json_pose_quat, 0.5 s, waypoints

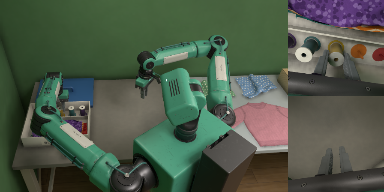R 467 -174 203, 0 0 -100, -33 94 0, 15. L 780 154 54, 1 0 -100, 56 83 0, 30. Base. Camera -329 563 1136, 55 -51 -66, -65 -76 5
{"right": {"position": [0.467, -0.174, 0.203], "rotation": [0.001, -0.167, 0.986, 0.001], "gripper": 0.015}, "left": {"position": [0.780, 0.154, 0.054], "rotation": [0.003, 0.296, 0.955, 0.001], "gripper": 0.030}, "base": [0.000, 0.000, 0.000]}

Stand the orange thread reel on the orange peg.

{"left": {"position": [0.780, 0.155, 0.054], "rotation": [0.003, 0.295, 0.955, 0.000], "gripper": 0.045}}
